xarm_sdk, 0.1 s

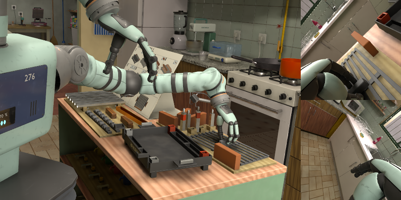R 339 55 1205, 0 0 -100, 100 0 0, 81, tips 13 -10 103, 18 89 104, 3 90 105. L 455 544 915, 0 0 -100, -85 53 0, 19, tips 13 -23 105, 18 -55 105, 4 -55 105. Base. Camera 644 -559 1340, -37 89 -27, 92 40 4
right.set_servo_cartesian([339.0, 54.9, 1204.8, -179.8, 0.1, 90.1])
right.set_gripper_position(850)
right.move_thumb(12.6, -10.3, 103.3)
right.move_index(17.8, 89.0, 104.3)
right.move_middle(3.4, 89.6, 105.3)
left.set_servo_cartesian([454.7, 544.2, 915.2, 180.0, 0.0, -122.3])
left.set_gripper_position(205)
left.move_thumb(12.7, -22.9, 104.6)
left.move_index(17.7, -54.8, 105.1)
left.move_middle(3.6, -55.2, 105.3)
base.move(0.0, 0.0, 0.0)

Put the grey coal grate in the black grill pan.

right.set_servo_cartesian([338.9, 55.0, 1204.9, -179.8, 0.0, 90.0])
left.set_servo_cartesian([454.8, 543.4, 907.0, 180.0, 0.1, -122.3])
left.set_gripper_position(204)
left.move_thumb(12.9, -22.8, 104.3)
left.move_index(17.7, -55.1, 105.2)
left.move_middle(3.6, -55.1, 105.4)
base.move(-0.1, 0.0, 0.0)
